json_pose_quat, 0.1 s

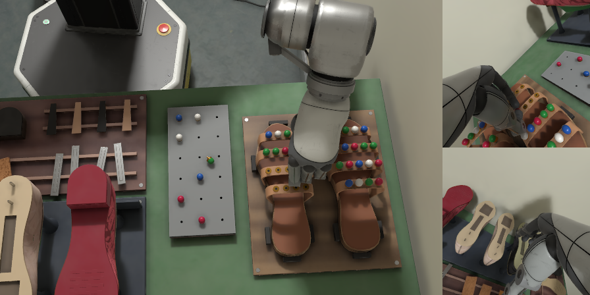R 630 56 301, 0 0 -100, 100 0 0, 104, tips 9 -10 133, 25 112 135, 7 113 135, -11 113 131. L 583 570 75, 7 -1 -100, -99 12 -7, 0, tips 18 -40 123, 19 -61 124, 7 -48 73, -11 -44 65. Base. Camera 862 483 839, -37 -5 -93, -9 100 -2
{"right": {"position": [0.630, 0.056, 0.301], "rotation": [0.000, -0.707, -0.707, 0.001], "gripper": 0.104, "thumb": [0.009, -0.010, 0.133], "index": [0.025, 0.112, 0.135], "middle": [0.007, 0.113, 0.135], "ring": [-0.011, 0.113, 0.131]}, "left": {"position": [0.583, 0.570, 0.075], "rotation": [0.025, -0.662, 0.749, -0.025], "gripper": 0.000, "thumb": [0.018, -0.040, 0.123], "index": [0.019, -0.061, 0.124], "middle": [0.007, -0.048, 0.073], "ring": [-0.011, -0.044, 0.065]}, "base": [0.000, 0.000, 0.000]}

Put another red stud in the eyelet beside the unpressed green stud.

{"left": {"gripper": 0.001, "thumb": [0.018, -0.038, 0.123], "index": [0.019, -0.063, 0.124], "middle": [0.007, -0.048, 0.074], "ring": [-0.011, -0.044, 0.066]}}
